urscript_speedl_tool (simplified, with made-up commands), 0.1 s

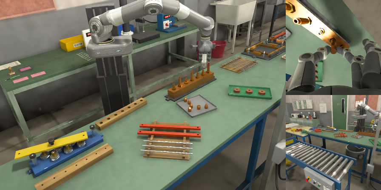R 371 662 1508, 1 100 4, 26 -4 96, 13, tips 0 -19 175, 30 95 176, 0 18 178, -30 95 176. Base. Camera 801, -4 50 87, 100 9 0

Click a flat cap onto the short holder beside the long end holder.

speedl(in_tool([0.026, 0.006, 0.029, 0.00, 0.00, 0.00]), a=5)
rq_move(255)
set_thumb([0.000, 0.000, 0.000])
set_index([0.000, 0.000, 0.000])
set_middle([0.000, 0.000, 0.000])
set_ring([0.000, 0.000, 0.000])
set_base([0.000, 0.000, 0.00])
